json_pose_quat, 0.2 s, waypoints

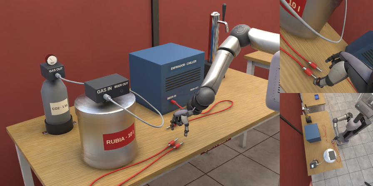R 421 154 70, -2 15 -99, 100 6 -1, 39, tips 13 4 105, 13 74 106, 5 37 62, -9 34 55. Base. Camera -375 964 749, 72 -56 -41, -62 -78 -4
{"arm": {"position": [0.421, 0.154, 0.070], "rotation": [0.056, -0.684, -0.726, -0.048], "gripper": 0.039, "thumb": [0.013, 0.004, 0.105], "index": [0.013, 0.074, 0.106], "middle": [0.005, 0.037, 0.062], "ring": [-0.009, 0.034, 0.055]}, "base": [0.000, 0.000, 0.000]}

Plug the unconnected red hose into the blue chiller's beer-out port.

{"arm": {"position": [0.420, 0.161, 0.058], "rotation": [0.053, -0.678, -0.731, -0.047], "ring": [-0.009, 0.033, 0.055]}}
